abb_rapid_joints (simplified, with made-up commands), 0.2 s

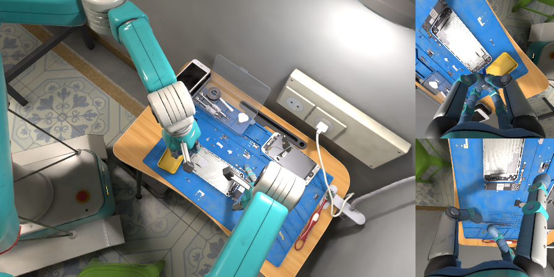R joints 104 59 -77 76 94 -85 48, 640 -271 81, 0 0 -100, 99 -14 0, 16, tips 0 -15 111, 93 0 111, 0 14 111, -95 0 110. L joints 111 15 -68 74 -101 91 -57, 526 -88 93, 8 -5 -100, -75 -67 -3, 3, tips 0 8 123, 8 0 123, 0 -8 123, -9 0 123. Torso joints 43. Base. Camera 474 -329 785, 15 33 -93, 95 -30 5
T_ROB_R: MoveAbsJ [104.4,59.3,-77.2,76.3,94.2,-84.8,48.3], v10, fine, tool0;
T_ROB_R: g_MoveTo 15.6;
T_ROB_R: Set_thumb [0.0,-14.6,111.3];
T_ROB_R: Set_index [93.0,0.0,111.4];
T_ROB_R: Set_middle [0.0,14.5,110.8];
T_ROB_R: Set_ring [-95.1,0.0,109.6];
T_ROB_L: MoveAbsJ [110.8,15.2,-68.3,74.2,-100.8,90.9,-57.0], v10, fine, tool0;
T_ROB_L: g_MoveTo 3.2;
T_ROB_L: Set_thumb [0.0,8.3,122.6];
T_ROB_L: Set_index [8.3,0.0,122.8];
T_ROB_L: Set_middle [0.0,-8.3,122.9];
T_ROB_L: Set_ring [-9.5,0.0,123.4];
Set_torso [42.8];
Set_base [0.0,0.0,0.0];

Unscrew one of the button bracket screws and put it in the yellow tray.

T_ROB_R: g_MoveTo 15.8;
T_ROB_R: Set_index [96.1,0.0,107.7];
T_ROB_R: Set_middle [0.0,14.7,111.0];
T_ROB_R: Set_ring [-96.5,0.0,108.3];
T_ROB_L: MoveAbsJ [109.0,14.6,-65.8,74.6,-103.0,92.7,-26.5], v50, fine, tool0;
T_ROB_L: g_MoveTo 0.0;
T_ROB_L: Set_thumb [1.0,-2.6,116.7];
T_ROB_L: Set_index [-8.6,3.0,112.9];
T_ROB_L: Set_middle [2.0,7.4,113.1];
T_ROB_L: Set_ring [8.4,3.0,112.5];
